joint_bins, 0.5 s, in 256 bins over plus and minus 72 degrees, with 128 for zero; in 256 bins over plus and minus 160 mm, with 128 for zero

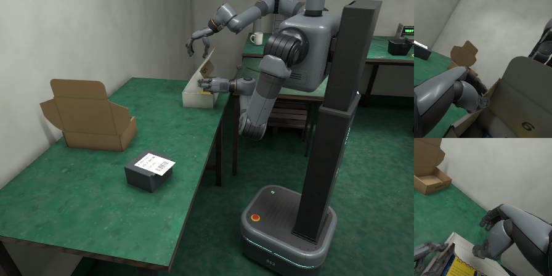R joints 88 55 -81 124 50 -64 77, 549 36 259, 13 6 -99, 91 39 14, 47, tips 17 15 123, 26 79 125, 6 79 124, -15 78 121. L joints 9 16 -59 99 -74 -94 163, 506 70 136, 98 -5 -20, -10 -96 -25, 2, tips 19 -37 124, 24 -57 126, 6 -53 124, -14 -43 56. Torso joints 643. Base. Camera -258 1156 662, 48 -70 -54, -83 -55 -2

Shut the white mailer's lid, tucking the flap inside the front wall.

124 133 127 136 123 127 132 125 128 128 128 128 128 128 128 128 128 128 128 128 128 128 128 128 128 128 128 0 128 128 128 128 128 128 128 128 128 128 128 128 128 128 128 128
